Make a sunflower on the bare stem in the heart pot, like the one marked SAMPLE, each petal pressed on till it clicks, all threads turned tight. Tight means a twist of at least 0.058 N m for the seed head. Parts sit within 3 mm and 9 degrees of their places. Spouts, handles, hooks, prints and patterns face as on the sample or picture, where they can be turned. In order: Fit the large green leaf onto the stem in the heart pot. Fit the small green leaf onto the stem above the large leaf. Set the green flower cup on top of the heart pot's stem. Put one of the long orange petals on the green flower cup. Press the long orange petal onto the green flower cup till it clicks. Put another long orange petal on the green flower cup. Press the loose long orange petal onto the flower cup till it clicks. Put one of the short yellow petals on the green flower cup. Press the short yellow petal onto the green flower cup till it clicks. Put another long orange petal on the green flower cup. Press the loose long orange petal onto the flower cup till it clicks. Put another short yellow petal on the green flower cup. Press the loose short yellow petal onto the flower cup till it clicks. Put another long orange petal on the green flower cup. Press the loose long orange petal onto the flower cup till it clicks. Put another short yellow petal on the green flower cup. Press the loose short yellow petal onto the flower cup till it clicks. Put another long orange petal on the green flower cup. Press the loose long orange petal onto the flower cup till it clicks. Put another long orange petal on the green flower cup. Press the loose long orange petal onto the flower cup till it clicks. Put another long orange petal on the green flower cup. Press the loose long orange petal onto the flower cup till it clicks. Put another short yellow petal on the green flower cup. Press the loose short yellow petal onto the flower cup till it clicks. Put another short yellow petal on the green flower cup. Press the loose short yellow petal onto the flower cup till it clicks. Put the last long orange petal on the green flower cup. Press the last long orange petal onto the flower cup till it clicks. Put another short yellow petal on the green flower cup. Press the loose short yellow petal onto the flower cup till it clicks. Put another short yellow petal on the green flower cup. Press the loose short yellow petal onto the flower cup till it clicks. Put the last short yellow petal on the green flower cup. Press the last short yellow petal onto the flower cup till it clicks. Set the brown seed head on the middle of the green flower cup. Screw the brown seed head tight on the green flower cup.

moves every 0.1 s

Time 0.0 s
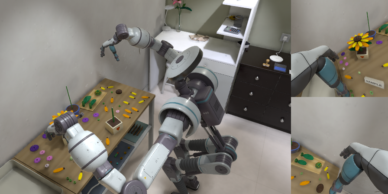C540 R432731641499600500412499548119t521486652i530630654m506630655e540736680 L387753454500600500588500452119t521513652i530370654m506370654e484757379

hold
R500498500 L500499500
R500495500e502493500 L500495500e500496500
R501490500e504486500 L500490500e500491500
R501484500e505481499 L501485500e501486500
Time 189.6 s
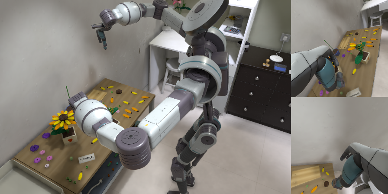C540 R426696622499600500459499591054t522507653i522608654m509554593e526653672 L415746487502600497539497408014t524466633i526418635m509446593e490672378

R517530496500520499500e495481492 L484494458501482501500
R516529494500519499500e493481490 L484495459501482501500
R517530493500519499500e492481489 L486498463501484501500
R517530493500520499500e490481487 L489500469501486502500
R516529493500520499500e489481485 L493502479501490502500
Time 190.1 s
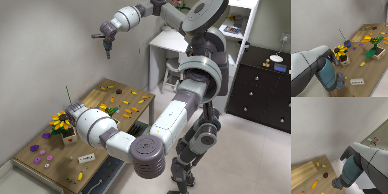C540 R435712619499600500494500600053t522507653i522608654m509554593e522643667 L407745468500600500564500424014t524466633i526418635m509446593e503673370

R516529492500519499500e487483483 L496504489500494501500
R515529491500519499500e486483481 L498503496
R515531491500520499500e485486481 L499502499
R514529490500520499500e484497484
R514529489500519499500e484502486
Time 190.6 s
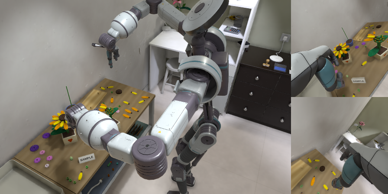C540 R443728614500600500530500595053t522507653i522608654m509554593e515636658 L407746466500600500567500426014t524466633i526418635m509446593e504673369

R513530489500519499500e484502485
R513529488500519500500e485506487
R513529487500519500500
R513531487500520499500
R511530486500520499500
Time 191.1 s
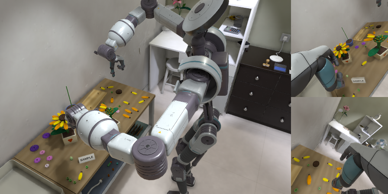C540 R450744607500600501562500578053t522507653i522608654m509554593e508642653 L407745466500600500567500426014t524466633i526418635m509446593e504673369

R511529486500519500500
R510530485499519500500
R510529484499519500500
R511529484500519499500e491521495
R510529484500519500500e493520496
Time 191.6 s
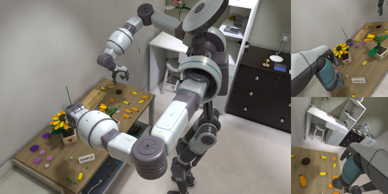C540 R456760599500600501586499552053t522507653i522608654m509554593e502654650 L407745466500600500567500426014t524466633i526418635m509446593e504673369

R509530483499519500500e495526499
R508529483499520500500e497531502
R508529483499520500500
R508529482499519500500
R507528482500519500500
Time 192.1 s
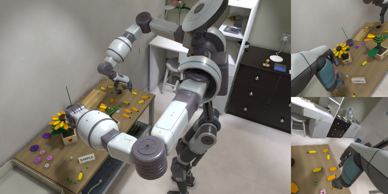C540 R460776589500600500598500518053t522507653i522608654m509554593e500668650 L407745466500600500567500426014t524466633i526418635m509446593e504673369

R507529481500519500500
R506528480499520500500
R505528480499520500500
R505527480499519500500
R505527479500519501500
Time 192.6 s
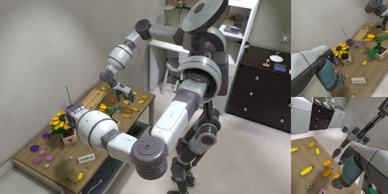C540 R463791579501600501598499482053t522507653i522608654m509554593e499681648 L407745466500600500567500426014t524466633i526418635m509446593e504673369

R504527478500519501500e501518498
R503527478499519501500e502518498
R502525480499518500500
R502522482499516500500
R501516487499512501500
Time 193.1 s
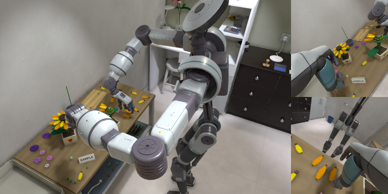C540 R464804568501600501587499451053t522507653i522608654m509554593e500691647 L407746466500600500567500426014t524466633i526418635m509446593e504673369

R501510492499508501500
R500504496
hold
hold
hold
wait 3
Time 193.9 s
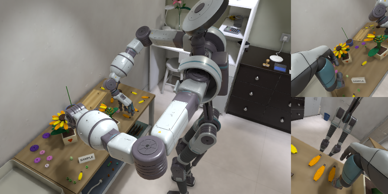C540 R464806566500600500585500447053t522507653i522608654m509554593e500693647 L407745466500600500567500426014t524466633i526418635m509446593e504673369

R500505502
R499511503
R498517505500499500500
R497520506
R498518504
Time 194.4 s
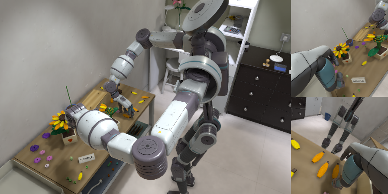C540 R463813569501600500585499448053t522507653i522608654m509554593e500697646 L407745466500600500567500426014t524466633i526418635m509446593e504673369

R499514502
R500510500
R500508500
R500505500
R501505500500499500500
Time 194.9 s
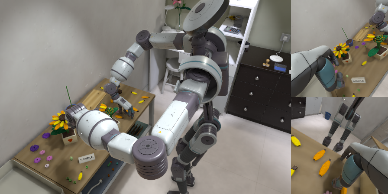C540 R463817569500600500585500448053t522507653i522608654m509554593e500700645 L407745466500600500567500426014t524466633i526418635m509446593e504673369

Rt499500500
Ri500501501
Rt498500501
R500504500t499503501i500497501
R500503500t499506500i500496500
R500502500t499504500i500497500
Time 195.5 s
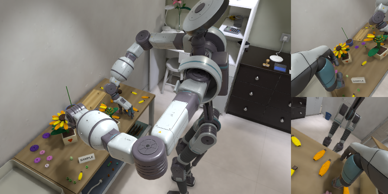C540 R463816569500600500586500448053t522508654i521607655m509554593e500700644 L407746466500600500567500426014t524466633i526418635m509446593e504673369

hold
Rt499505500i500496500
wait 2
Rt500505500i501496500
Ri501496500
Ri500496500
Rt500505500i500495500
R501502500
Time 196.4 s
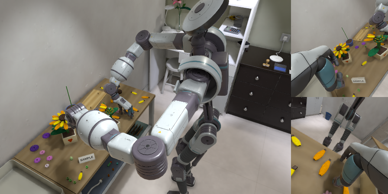C540 R463816569500600500586500448045t521513653i521602655m509554593e500700645 L407745466500600500567500426014t524466633i526418635m509446593e504673369

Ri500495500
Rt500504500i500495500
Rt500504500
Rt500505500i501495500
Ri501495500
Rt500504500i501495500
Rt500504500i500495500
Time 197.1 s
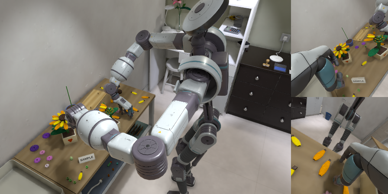C540 R463816569500600500586500448037t521517653i521596655m509554593e500700645 L407745466500600500567500426014t524466633i526418635m509446593e504673369

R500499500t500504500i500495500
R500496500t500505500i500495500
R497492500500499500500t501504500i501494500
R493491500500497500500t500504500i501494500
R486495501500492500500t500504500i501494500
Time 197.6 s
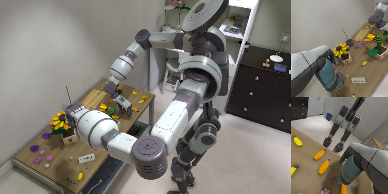C540 R461813569500600500587500451027t521524653i522588655m509554593e500698644 L407745466500600500567500426014t524466633i526418635m509446593e504673369

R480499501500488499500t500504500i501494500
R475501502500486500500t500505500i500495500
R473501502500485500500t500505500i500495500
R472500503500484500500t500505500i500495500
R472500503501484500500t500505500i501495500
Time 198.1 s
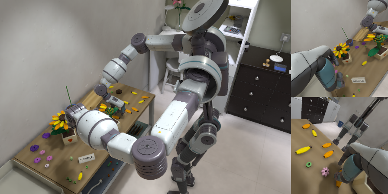C540 R448813570501600499597499477016t522530653i523580655m509554593e492700632 L407745466500600500567500426014t524466633i526418635m509446593e504673369

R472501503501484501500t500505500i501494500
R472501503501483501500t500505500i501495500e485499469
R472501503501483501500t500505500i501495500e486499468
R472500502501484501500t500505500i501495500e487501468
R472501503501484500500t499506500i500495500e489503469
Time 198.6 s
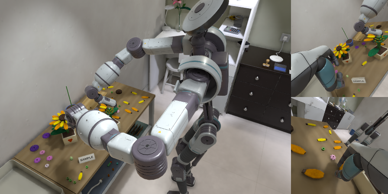C540 R433813572500600499600500506005t522538654i525572655m509554593e485700616 L407745466500600500567500426014t524466633i526418635m509446593e504673369

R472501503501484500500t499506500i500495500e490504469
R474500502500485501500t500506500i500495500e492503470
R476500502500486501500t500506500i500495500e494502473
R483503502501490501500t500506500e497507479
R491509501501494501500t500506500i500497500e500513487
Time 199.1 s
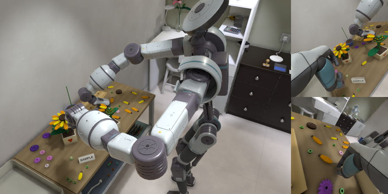C540 R422814573501600499596499529000t521547654i525566655m509554593e481703601 L407746466500600500567500426014t524466633i526418635m509446593e504673369

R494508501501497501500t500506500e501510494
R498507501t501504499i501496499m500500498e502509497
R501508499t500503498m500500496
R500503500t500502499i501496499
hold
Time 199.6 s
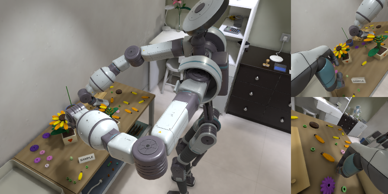C540 R420816573500600500595500531000t521549653i525565655m509554590e482707599 L407745466500600500567500426014t524466633i526418635m509446593e504673369

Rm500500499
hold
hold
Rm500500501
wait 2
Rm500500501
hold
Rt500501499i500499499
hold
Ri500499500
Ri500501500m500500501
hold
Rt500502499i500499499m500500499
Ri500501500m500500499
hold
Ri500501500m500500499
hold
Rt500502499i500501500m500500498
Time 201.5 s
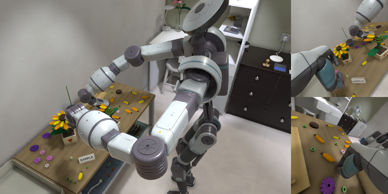C540 R420816573500600500595500531000t521548653i526563655m509554589e482707600 L407745466500600500567500426014t524466633i526418635m509446593e504673369

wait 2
Rt500502499m500500499
R500499500t500498500i500506501
R500493500t499481502i498524504m500500502
R500486502499501500500t500465501i497543502m500500504
R502480505498502500500t500462500i496545500m500500505
R508482513495505498500i498527498
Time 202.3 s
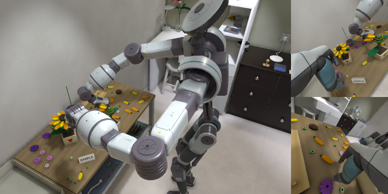C540 R420811574500600499596500530039t521517654i523599658m509554591e482703604 L407745466500600500567500426014t524466633i526418635m509446593e504673369

R514486524491508497500t500488499i499511497
R521490534488511497500t500497499
R527491537486513497500
R530492533486513497500i500500499
R532492524487512498500t501501501
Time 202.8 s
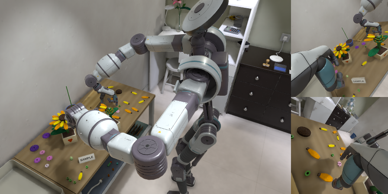C540 R432805589502598479599500511056t521506653i522610655m509554593e493700633 L407745467500600500567500426014t524466633i526418635m509446593e504673369

R530494506488511499500
R526496488488511499500i499499500
R520500472487511499500t500501500
R512502463486512500500
R506504460486513501500e512516508
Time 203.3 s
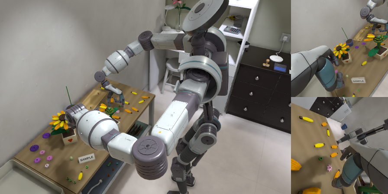C540 R443803580495591458599501490054t521507653i521609655m509554593e505704649 L407745466500600500567500426014t524466633i526418635m509446593e504673369

R503505464487512501500
R501506472490509501500
R501507482493506501500
R500505491496503501500
R500503497
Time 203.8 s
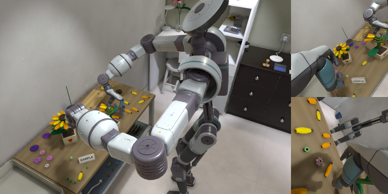C540 R444805567487583447597500476054t521507653i521609655m509554593e509710650 L407745466500600500567500426014t524466633i526418635m509446593e504673369

hold
hold
hold
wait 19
R500505501500501500500
R499510501
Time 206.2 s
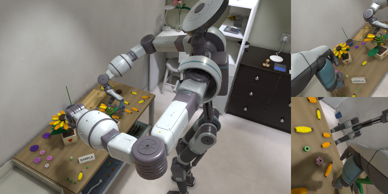C540 R444806567486583446597500475054t521507653i521609655m509554593e509711650 L407745466500600500567500426014t524466633i526418635m509446593e504673369

R499517502499502500500
R498520502
R499519502500501500500
R499513501
R500510500
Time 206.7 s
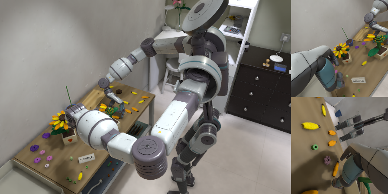C540 R443815568486583446596499473054t521507653i521609655m509554593e509716648 L407745466500600500567500426014t524466633i526418635m509446593e504673369

R500508500
R500505500
hold
hold
R500502499500500500500t502500500
